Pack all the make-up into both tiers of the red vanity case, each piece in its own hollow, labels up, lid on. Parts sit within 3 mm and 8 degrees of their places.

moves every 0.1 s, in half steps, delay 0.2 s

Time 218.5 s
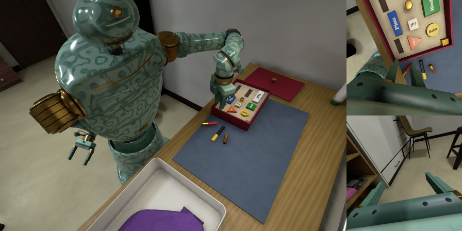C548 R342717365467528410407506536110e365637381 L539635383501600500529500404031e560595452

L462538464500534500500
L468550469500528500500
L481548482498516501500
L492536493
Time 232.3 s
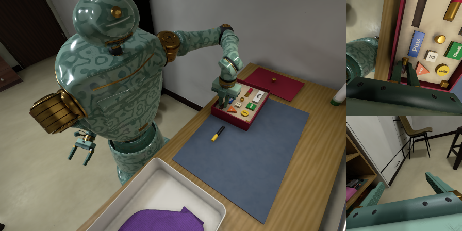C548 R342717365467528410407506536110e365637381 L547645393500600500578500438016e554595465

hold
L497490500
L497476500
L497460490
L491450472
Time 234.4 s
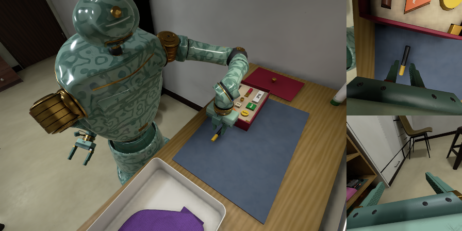C548 R342717365467528410407506536110e365637381 L536649359500600500576500435028e562604426

L501516502
L500506500
hold
hold
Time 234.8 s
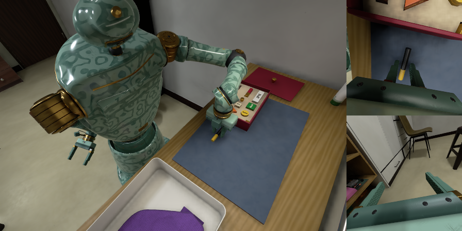C548 R342717365467528410407506536110e365637381 L537653359500600500576500435028e561607427

L498498501500500500481
hold
hold
L500500500
L500500500500500500495
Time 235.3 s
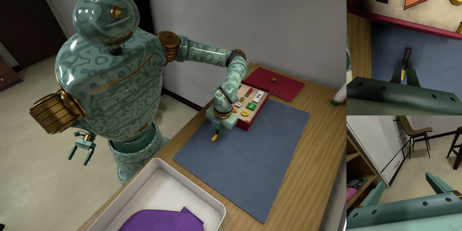C548 R342717365467528410407506536110e365637381 L537653359500600500576500435013e561607427

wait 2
L500484500
L500468500
L502444503
L509428508
L530430525
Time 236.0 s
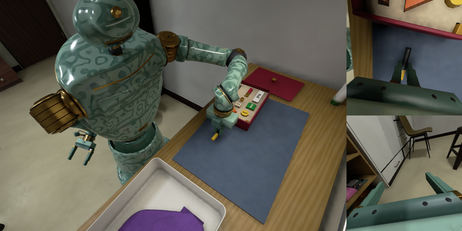C548 R342717365467528410407506536110e365637381 L537650359500600500576500435013e562606427

L551446544
L567468564500498500500
L569484573
L565494578
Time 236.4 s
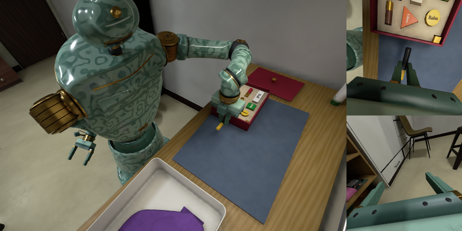C548 R342717365467528410407506536110e365637381 L544636366500600499576500435013e563596437

L560500585
L555504591502498499500
L548504595
L540504595
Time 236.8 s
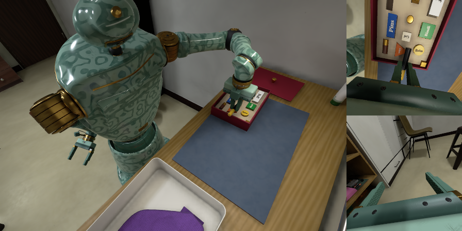C548 R342717365467528410407506536110e365637381 L558635383500600499577500436013e558593457

L533506598500498500500
L525508602
L518508599
L511512587
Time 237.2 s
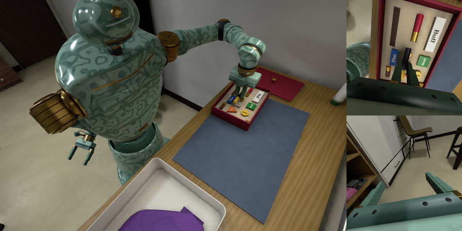C548 R342717365467528410407506536110e365637381 L565636400500600499577500437013e551589471

L506516566502498499500
L502520539
L499520516
L500514503
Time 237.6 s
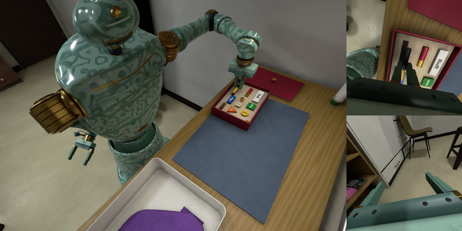C548 R342717365467528410407506536110e365637381 L569639419501600500578499438013e538583486

hold
hold
hold
L499502498
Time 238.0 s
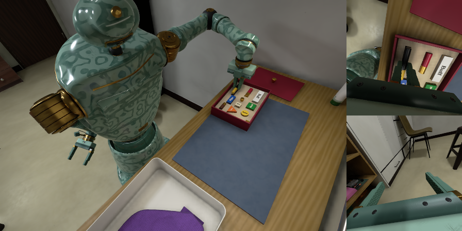C548 R342717365467528410407506536110e365637381 L569642420501600500578499438013e538583486

L499506498
L499512498
L500516500
L500512500
L500508500
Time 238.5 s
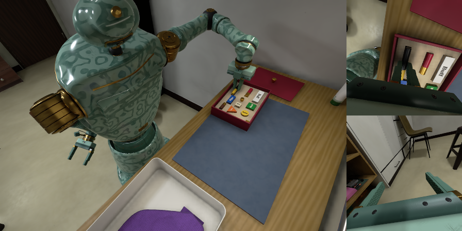C548 R342717365467528410407506536110e365637381 L568644420501600500578500438013e538583486

hold
hold
hold
L500498500498500501519
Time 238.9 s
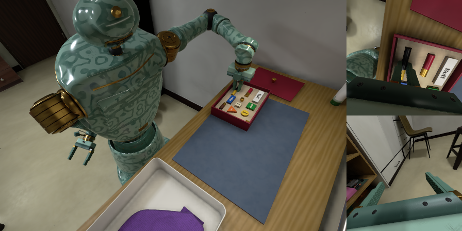C548 R342717365467528410407506536110e365637381 L569645420501600500578499438013e539583486

hold
L500500500500500500500
hold
L498492501
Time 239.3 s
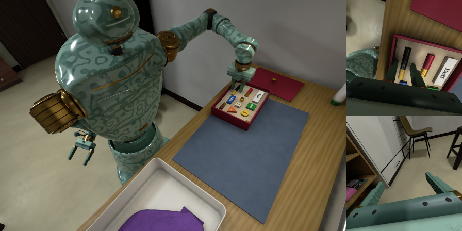C548 R342717365467528410407506536110e365637381 L569645420500600499578499438032e538583486

L500478500
L511462504
L530452512
L554456521
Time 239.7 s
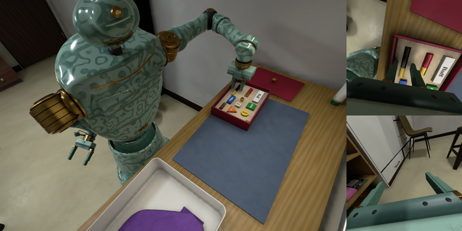C548 R342717365467528410407506536110e365637381 L569641420500600500578499438032e538583486

L579474530
L594494536
L598508538
L596514537
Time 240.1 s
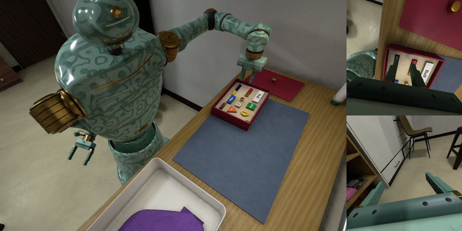C548 R342717365467528410407506536110e365637381 L582635425500600499578500438032e539583485

L596516537
L598518538
L598522538e534518456
L591522536e538510451
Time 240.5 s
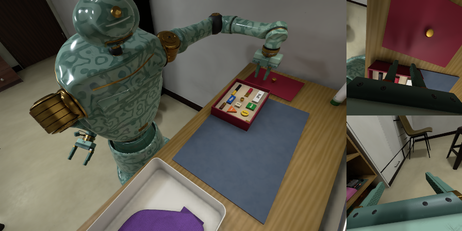C548 R342717365467528410407506536110e365637381 L604639434499600499578500438032e547588477

L583520532e534512449
L564520524
L538518516
L520512510
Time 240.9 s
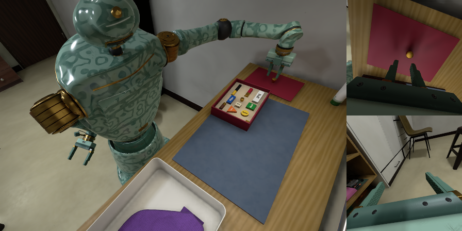C548 R342717365467528410407506536110e365637381 L621643440499600499578500438032e554591467

hold
hold
hold
L498506501
